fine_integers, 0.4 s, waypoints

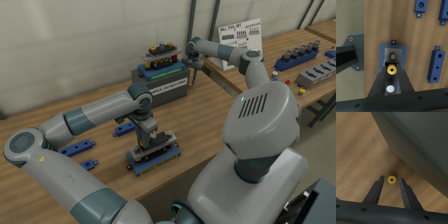R 689 -553 45, 0 0 -100, 93 36 -1, 46. L 443 16 153, -1 0 -100, 100 2 -1, 28. Base. Camera 29 303 862, 48 -49 -72, -68 -73 5
68868,-55339,4470,-17727,-25918,78,4592,44299,1622,15321,-21932,-22388,20,2796,0,0,0

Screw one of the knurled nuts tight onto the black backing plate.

68882,-55332,4457,-17725,-25915,80,4592,44334,1601,15238,-21905,-22406,0,3797,4,1,-2
